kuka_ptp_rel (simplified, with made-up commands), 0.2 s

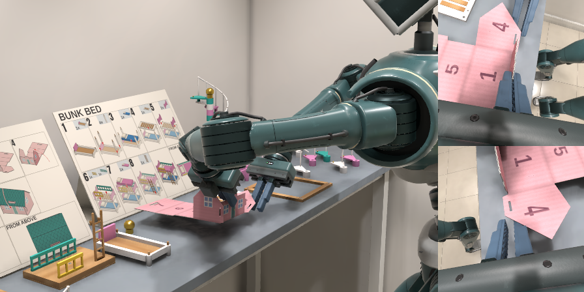R joints 80 49 -107 115 -92 27 -21, 404 -50 844, 13 69 -71, 99 -17 1, 11. L joints 87 46 -102 104 -62 49 -57, 427 68 889, -10 -64 -76, -99 17 -1, 1. Torso joints 363. Base. Camera -176 1537 1409, 38 -89 -24, -92 -39 0

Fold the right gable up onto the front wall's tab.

R: PTP_REL {A1 0.02, A2 -1.68, A3 0.74, A4 -1.91, A5 1.38, A6 0.49, A7 -0.70}
R: GRIP(11.5)
L: PTP_REL {A1 -2.11, A2 -0.55, A3 -0.41, A4 -1.09, A5 -0.87, A6 -1.29, A7 -1.27}
L: GRIP(0.0)
